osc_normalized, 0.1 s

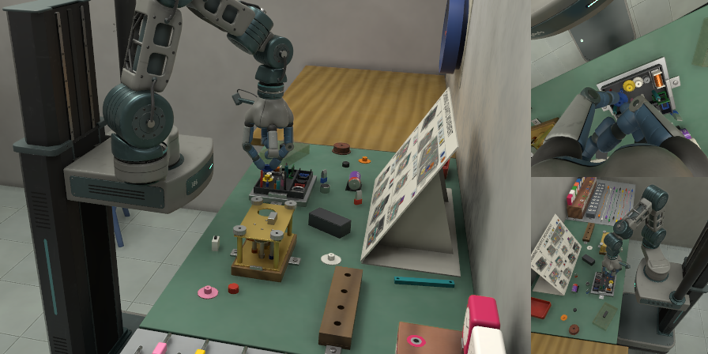R 325 70 81, -2 -4 -100, 92 39 -3, 9, tips 0 -14 158, -23 0 98, 0 14 158, -21 0 124. Base. Camera 650 -1205 617, -23 89 -40, 97 26 2

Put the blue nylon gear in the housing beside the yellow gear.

[0.005, -0.001, -0.042, 0.000, 0.000, 0.000, 0.93, 0.000, 0.000, 0.000, 0.000, 0.000, 0.000, 0.000, -0.008, -0.001, 0.000, 0.000, 0.000, 0.000, 0.000, 0.000]
